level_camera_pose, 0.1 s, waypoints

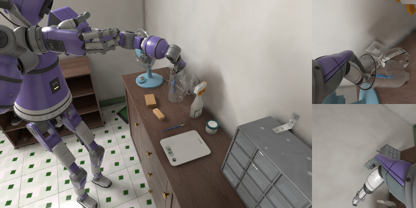R -145 160 514, 66 -12 74, 75 20 -64, 96, tips 15 -12 123, 21 106 124, 4 106 125, -13 107 122. L 124 624 1056, -30 90 33, -80 -5 -59, 1, tips 15 -35 125, 16 -58 125, 6 -44 71, -10 -40 62. Camera 820, 0 64 77, 100 0 0
R464540379566488574575520436096t500500500i500500500m500500500r500500500 L531656514470590533420495441001t500500500i500500500m500500500r500500500

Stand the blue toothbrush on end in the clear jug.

R464540379566487574575520437096 L531662514471590533420496440000t500497499i501503499
